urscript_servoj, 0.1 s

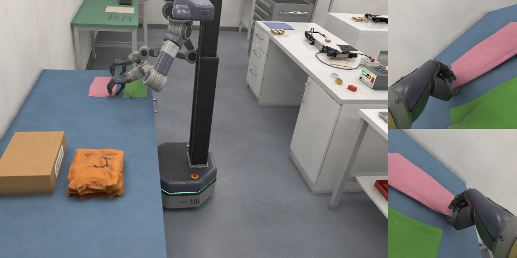R joints 25 -24 -24 111 -5 -31 -6, 429 -159 824, 35 0 -94, 94 0 35, 20, tips 15 29 124, 21 65 126, 4 65 126, -12 65 122, -28 67 109. L joints 51 46 -130 108 -25 -74 97, 428 89 823, 35 0 -94, -94 0 -35, 21, tips 15 -29 124, 21 -64 126, 4 -65 125, -13 -65 122, -28 -67 109. Torso joints 611. Base. Camera 296 1975 1727, -16 -84 -52, -99 14 7
servoj([0.4387, -0.4269, -0.4208, 1.9387, -0.0841, -0.5427, -0.0983]) # right
rq_move(201) # right
set_thumb([0.015, 0.029, 0.124]) # right
set_index([0.021, 0.065, 0.126]) # right
set_middle([0.004, 0.065, 0.126]) # right
set_ring([-0.012, 0.065, 0.122]) # right
set_little([-0.028, 0.067, 0.109]) # right
servoj([0.8973, 0.8082, -2.2739, 1.8763, -0.4330, -1.2997, 1.6862]) # left
rq_move(200) # left
set_thumb([0.015, -0.029, 0.124]) # left
set_index([0.021, -0.064, 0.126]) # left
set_middle([0.004, -0.065, 0.125]) # left
set_ring([-0.013, -0.065, 0.122]) # left
set_little([-0.028, -0.067, 0.109]) # left
set_torso([0.611])
set_base([0.000, 0.000, 0.0000])

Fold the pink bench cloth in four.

servoj([0.4358, -0.4227, -0.4210, 1.9498, -0.0832, -0.5615, -0.1011]) # right
rq_move(199) # right
set_little([-0.028, 0.068, 0.109]) # right
servoj([0.9025, 0.8207, -2.2717, 1.8892, -0.4200, -1.2913, 1.6791]) # left
rq_move(199) # left
set_thumb([0.015, -0.028, 0.125]) # left
set_ring([-0.012, -0.066, 0.122]) # left
set_little([-0.028, -0.068, 0.109]) # left
